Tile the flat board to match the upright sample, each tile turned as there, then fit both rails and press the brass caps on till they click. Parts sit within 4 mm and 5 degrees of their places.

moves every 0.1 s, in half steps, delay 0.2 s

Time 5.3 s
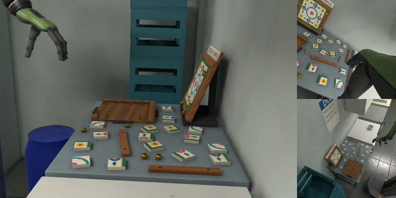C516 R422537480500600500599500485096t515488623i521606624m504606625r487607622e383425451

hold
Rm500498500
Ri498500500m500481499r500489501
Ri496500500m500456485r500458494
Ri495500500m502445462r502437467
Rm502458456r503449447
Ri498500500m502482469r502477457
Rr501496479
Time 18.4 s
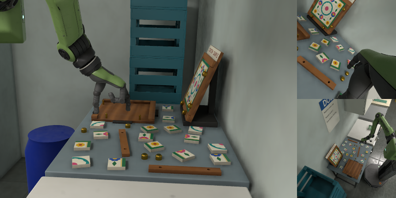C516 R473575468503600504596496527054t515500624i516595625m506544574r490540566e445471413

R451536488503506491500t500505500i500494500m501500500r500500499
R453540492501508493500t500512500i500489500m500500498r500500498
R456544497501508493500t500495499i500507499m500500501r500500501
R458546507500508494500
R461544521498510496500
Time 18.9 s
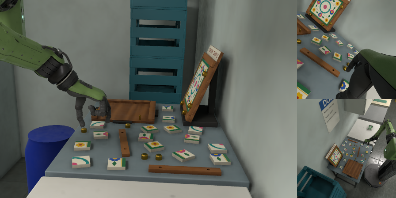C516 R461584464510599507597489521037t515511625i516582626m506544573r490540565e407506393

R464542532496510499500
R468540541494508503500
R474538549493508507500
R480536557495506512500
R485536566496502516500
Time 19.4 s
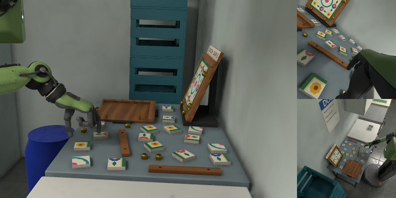C516 R452595470511599503598488514048t515504624i516590625m506544574r490540566e370545411

R490534567499498518500
R495520547501498514500
hold
R499502501
hold
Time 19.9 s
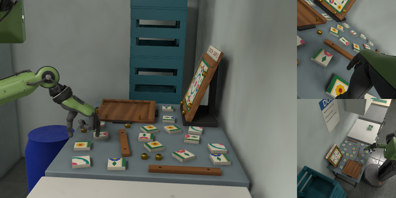C516 R449602484499600501599500513048t515504624i516590625m506544574r490540566e360566446

R497504500
R494518500501500499500
R491534497503502500500
R493542496503502500500
R499540499503500500500
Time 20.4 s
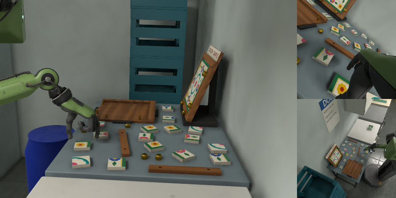C516 R448605484499600502599500513048t515504624i516590625m506544574r490540566e359566447

R500532500
R500522500
R499520499
R498524496i500500501
R500526494i500500501
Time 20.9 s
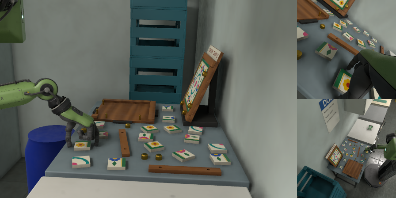C516 R448611484500600503599500513049t513503624i515590625m506544574r490540566e357565447

R498530493t504501501
Rt505501501
hold
Rt507501501
hold
R500528492t508501501i502500500
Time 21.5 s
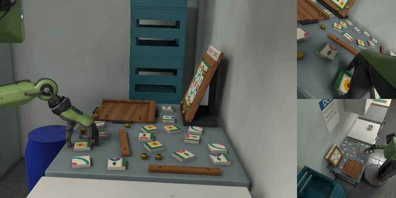C516 R448611484500600504599499513049t511503624i514590625m506544574r490540566e357565448

R500516492t509501501
R500502492
R500500494t509501501i503500501
R501500496i501499501
Rt499501500
Rt497500500i500499500
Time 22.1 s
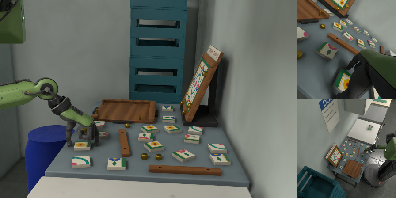C516 R448611484499600503599500513049t520504625i516591626m506544574r490540566e357565448

Rt495509500i499490500m500500498r500500498
Rt497518499i500481499m500500497r500500497
Rt498523498i500477498m500500497
R500496497t500522497i501478497m500500497r500500497
R501490499499500501500t500521496i501478496m500500497r500500497
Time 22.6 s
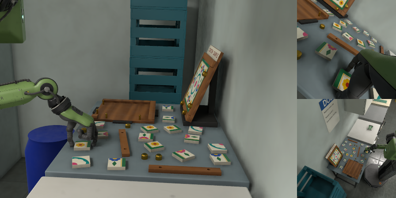C516 R448611484500600503599500512032t516515625i516579626m506544572r490540564e357565447

R501478499t501521496m500500497
R503470500499500499500t501522495i502478495m500500497r500501497
R500462500t502521495m500500497
R503460500500502500500m500500497r500501497
R517466488499510501500
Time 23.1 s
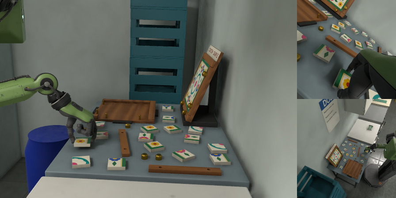C516 R448606483500600502599500512029t515517624i514578625m506544567r490541560e358565446

R532474475497518506500t501522496m500500497r500501498
R545474460496526507500
R553468451495534506500
R555464447493538505500i503479496m500501499r500501499
R553464446493540505500
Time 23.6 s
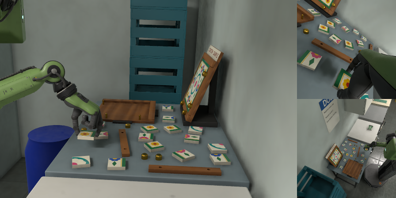C516 R454598477497600500600503498029t516516624i514577625m506544563r490542557e368566441

R550464446492540503500
R548464449492538503500
R541468453493534502500
R533472462494530500500
R517482475496518502500
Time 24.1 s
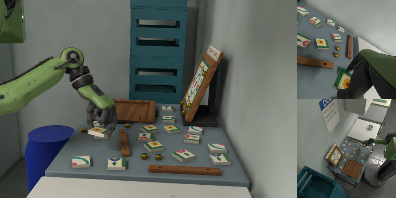C516 R467589464493600497593506464030t516516624i515577625m506545562r490543556e389566434

R507492490
hold
hold
B500500501
B500500505
B500500512
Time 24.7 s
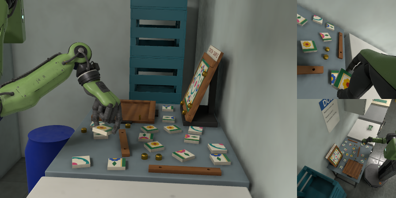C516 R470586460492600495589505454030t516516624i515577625m506545562r490543556e397565433

B500500522
B500500531
B500500540
B500500548
R501498501 B500500556
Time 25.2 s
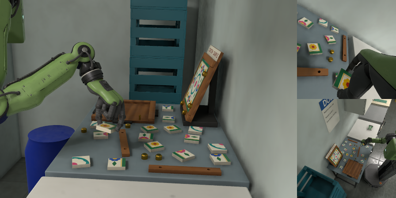C516 R473586466492600495591505459030t516516624i515577625m506545562r490543556e401565435

B500500562
B500500568
B500500574
R498500501 B500500579
B500500583
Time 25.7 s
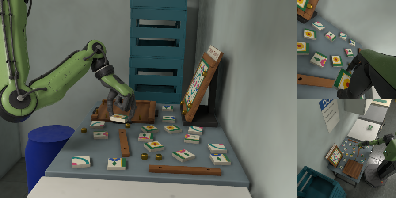C516 R480586489493600493597505478030t516516624i515577625m506545562r490543556e415565445

R499500503 B500500585
B500500587
B500500588
B500500588
B500500587
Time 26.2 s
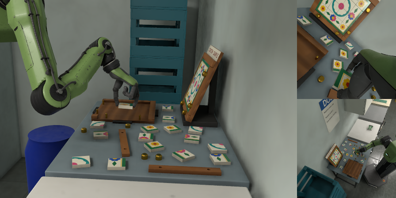C516 R480586525495600492600506507030t516516624i515577625m506545562r490543556e432565464

B500500585
B500500582
B500500577
B500500572
B500500567
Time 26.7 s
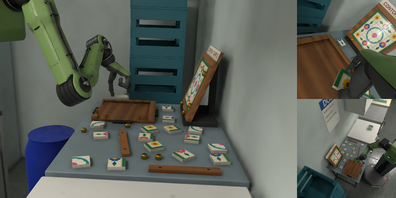C516 R470586561498600490593506537030t516516624i515577625m506545562r490543556e442565487

B500500560
R500500498 B500500553
B500500545
B500500536
B500500527
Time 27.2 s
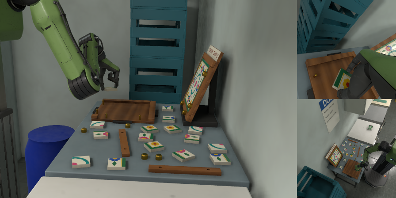C516 R456586584500600490582505557030t516516624i515577625m506545562r490543556e446565507

B500500518
B500500510
R501498498
hold
hold
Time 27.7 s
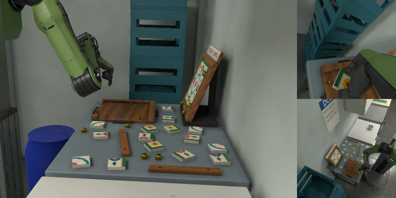C516 R449586592501600490577505564030t516516624i515577625m506545562r490543556e446565514

hold
R519506507503510499500
R540514513503520499500
R560520518503530497500
R570524517505534498500
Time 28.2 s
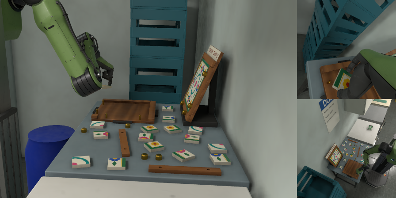C516 R450587593501600491578505562030t516516624i515577625m506545562r490543556e446564514

R577526517506536496500
R577524516506536496500
R576524513506538496500
R579522512508538496500
R578524509508538496500
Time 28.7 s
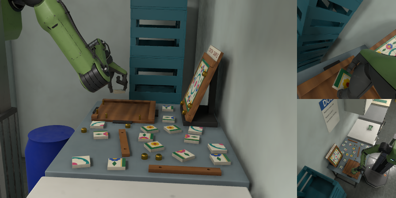C516 R467593597501600494593501537030t516516624i515577625m506545562r490543556e453561518

R576522509508536496500
R568518506508532496500
R558514504505526498500
R535506502503516497500
R513500498
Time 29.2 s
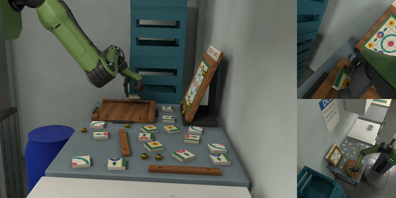C516 R486599600503600500600497506030t516516624i515577625m506545562r490543556e457558524

hold
R499498497
R499502496
R502514484496504501500
R503528474493506502500
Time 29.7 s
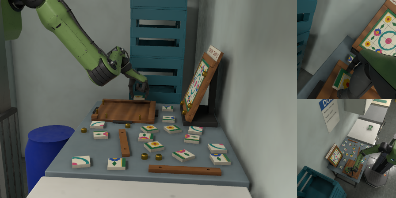C516 R491600600504600501600496499030t516516624i515577625m506545562r490543556e458557525

R502534477497504501500
R502530490502502501500
R501518504504500501500
R500506511
R498500510
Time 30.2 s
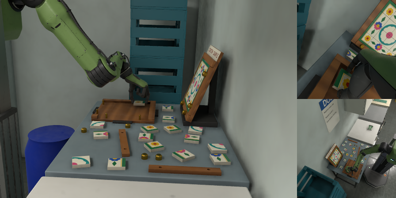C516 R492606596502600499600498496030t516516624i515577625m506545562r490543556e457558523

R499498504500500500500
hold
hold
hold
hold
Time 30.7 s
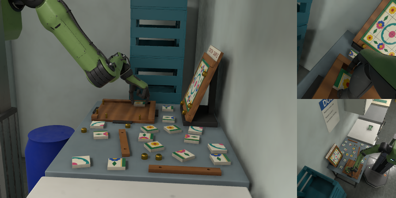C516 R492607598502600500600498496030t516516624i515577625m506545562r490543556e457558524

hold
R497500501
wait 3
Rt501511499i501489499
R499498502500500500500t501500500i500499500
Rt500499500i500501500
Rt500498500i500503500
Rt500497500i500503500
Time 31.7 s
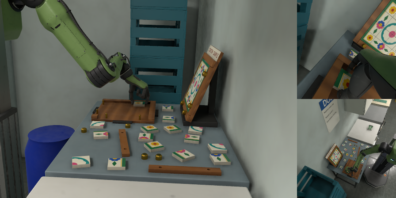C516 R491607598501600500600499496032t516515625i515578626m506545562r490543556e457558524

Rt500493500i500507500m500499503r500499502
Rt500494500i500505500m500499507r500499505
Ri500503500m500499509r500499505
Rt500499500r500499506
R501500498m500500505r500499505
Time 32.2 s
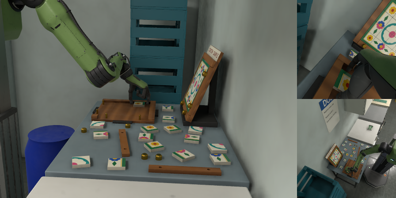C516 R491607598501600500600499496041t515508625i515585626m506544567r490542559e457558524

R499500496r500499504
R501500492
R498496493m500500501
R493488495500500500500r500500501
R474486497
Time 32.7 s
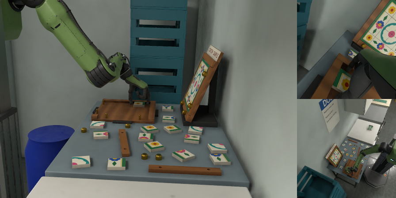C516 R491607597502600500600498496042t515508625i515585626m506543574r490540565e457558524

R448488496502498505500
R430494493504496508500
R427498495505496510500
R442504496503496510500
R458510497502498507500
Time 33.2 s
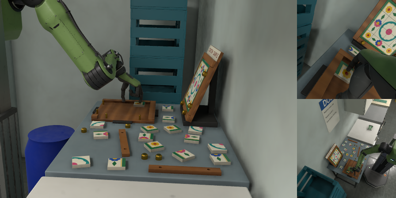C516 R481604596498600502600502498042t515508625i515586626m506543574r490541566e455559521

R477516498502498505500
R487522500501498504500i500496500
R497526501i501492501
R508528503497502503500i501490501
R515528501i501490501
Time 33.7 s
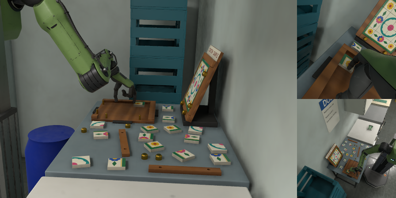C516 R474604595495600505600505501045t515508625i514592625m506543574r490541566e452562518

R518528502495502502500i501492501
R518530502495502502500
R518530502497502503500
R515528501497502503500i500506501
R510528502497502503500i499511501
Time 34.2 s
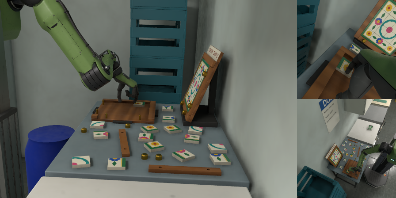C516 R479605595498600504600502499036t515508625i516575625m506543574r490541566e454560519

Ri499516501
Ri499520501
R499524502i499523501
R493520502i499525501
R489512502i499526500
R491504501i499524499
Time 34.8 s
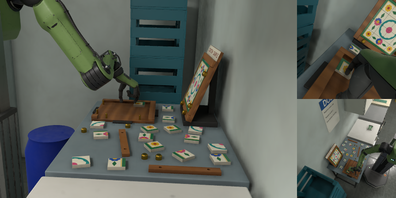C516 R480605595499600504600501499035t515508625i516573624m506543574r490541566e454560519

R495496502i499516498
R497486503498502499500i499505499
R497484503i500490501
Ri501485502
Ri501487501
